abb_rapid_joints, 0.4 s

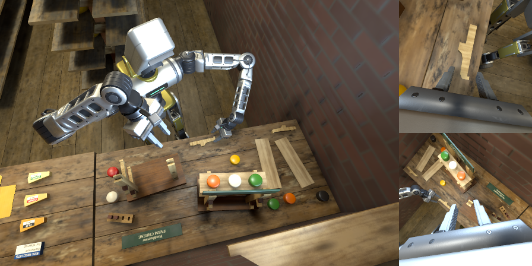R joints 143 36 -90 83 -60 100 28, 411 -138 562, 39 20 -90, 46 -89 1, 38. L joints 93 58 -122 107 115 -53 -81, 357 189 60, -20 -44 -88, -92 40 0, 51. Torso joints 447. Base. Camera 667 -215 1119, -32 29 -90, 61 79 4
T_ROB_R: MoveAbsJ [142.7,35.5,-90.0,83.1,-60.4,100.0,28.0], vmax, fine, tool0;
T_ROB_R: g_MoveTo 38.0;
T_ROB_L: MoveAbsJ [93.1,57.7,-121.5,107.3,115.2,-52.8,-80.7], vmax, fine, tool0;
T_ROB_L: g_MoveTo 50.7;
Set_torso [447.4];
Set_base [0.0,0.0,0.0];

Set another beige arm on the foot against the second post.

T_ROB_R: MoveAbsJ [142.7,35.5,-90.0,83.0,-60.4,100.1,28.0], vmax, fine, tool0;
T_ROB_L: MoveAbsJ [92.7,57.7,-121.7,107.2,114.8,-52.4,-81.0], vmax, fine, tool0;
Set_base [-0.2,0.0,0.0];
